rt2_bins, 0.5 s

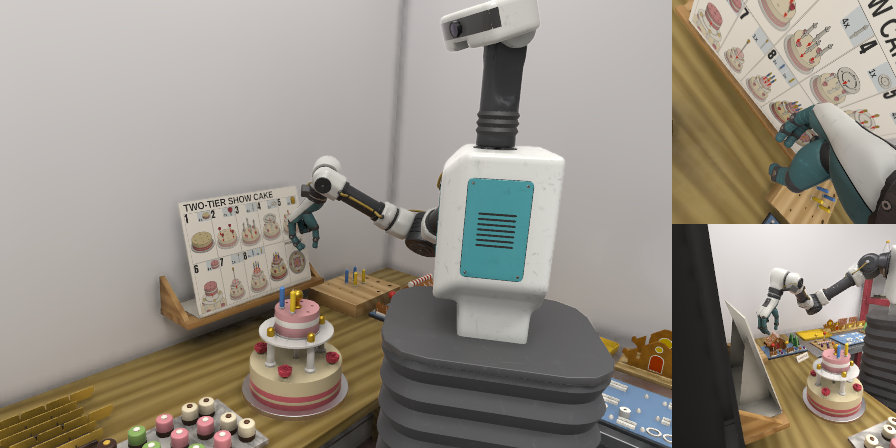R 443 -484 281, -25 -4 -97, 95 -22 -23, 30, tips 15 24 124, 23 69 126, 6 70 126, -10 40 66, -21 39 60. Base. Camera 69 837 691, 21 -95 -25, -97 -23 4

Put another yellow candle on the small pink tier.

0 114 55 126 115 126 58 175 128 128 128 128 128 128 128 128 128 128 128 128 128 128 128 128 128 128
